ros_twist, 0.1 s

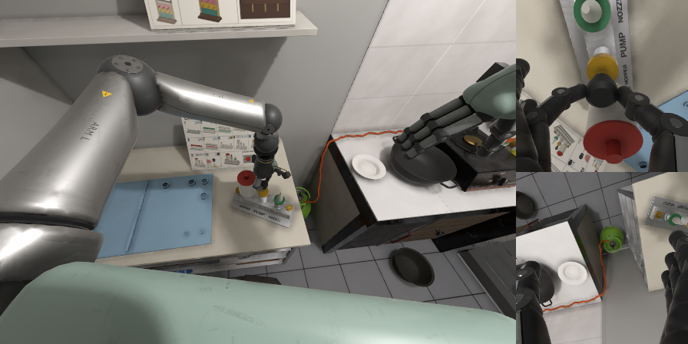R 410 -344 1360, 0 0 -100, 0 100 0, 126, tips 0 -75 145, 23 74 147, 0 74 147, -23 74 147. L 506 20 1026, 0 0 -100, -86 51 0, 28, tips 0 24 145, 23 -78 145, 0 -22 146, -23 -79 144. Base. Camera 129 6 1605, 60 6 -80, 10 -99 0

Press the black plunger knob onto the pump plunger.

right_twist: {linear: {x: 0.000, y: 0.000, z: 0.000}, angular: {x: 0.00, y: 0.00, z: 0.00}}
right_gripper: {position: 0.126}
right_thumb: {thumb_x: 0.000, thumb_y: 0.000, thumb_z: 0.000}
right_index: {index_x: 0.000, index_y: 0.000, index_z: 0.000}
right_middle: {middle_x: 0.000, middle_y: 0.000, middle_z: 0.000}
right_ring: {ring_x: 0.000, ring_y: 0.000, ring_z: 0.000}
left_twist: {linear: {x: 0.000, y: -0.003, z: -0.020}, angular: {x: 0.00, y: 0.00, z: 0.00}}
left_gripper: {position: 0.013}
left_thumb: {thumb_x: 0.000, thumb_y: 0.000, thumb_z: 0.000}
left_index: {index_x: 0.000, index_y: 0.000, index_z: 0.000}
left_middle: {middle_x: 0.000, middle_y: 0.000, middle_z: 0.000}
left_ring: {ring_x: 0.000, ring_y: 0.000, ring_z: 0.000}
cmd_vel: {linear: {x: 0.000, y: 0.000}, angular: {z: 0.00}}
